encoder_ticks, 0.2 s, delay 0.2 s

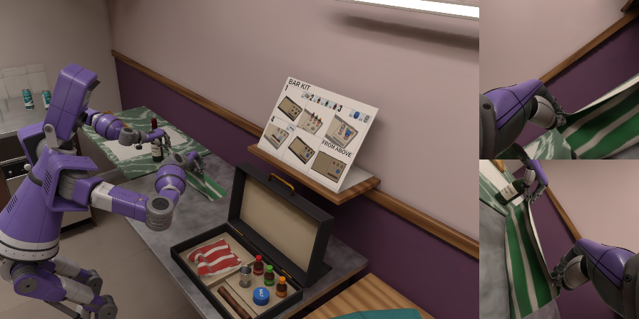R joints 95 53 -69 115 37 -44 20, 603 -114 163, 57 0 -82, 58 71 40, 0, tips 12 40 124, 24 47 125, 3 51 126, -12 47 122. L joints 124 56 -109 122 8 -63 97, 602 178 162, 58 0 -82, -82 0 -58, 0, tips 16 -40 125, 20 -51 126, 4 -48 126, -12 -47 121. Torso joints 411. Base. Camera -170 -1491 1077, 51 71 -48, 81 -59 0
3130,2655,1263,3358,2464,1547,2281,0,12,40,124,24,47,125,3,51,126,-12,47,122,3454,2689,803,3441,2138,1328,3152,0,16,-40,125,20,-51,126,4,-48,126,-12,-47,121,411,0,0,2048

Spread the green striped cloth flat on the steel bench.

2956,2708,1267,3473,2241,1557,2406,0,17,63,115,19,35,119,5,43,123,-12,48,122,3332,2718,741,3530,1946,1242,3248,0,17,-63,115,19,-36,120,5,-40,122,-12,-47,121,411,0,0,2048
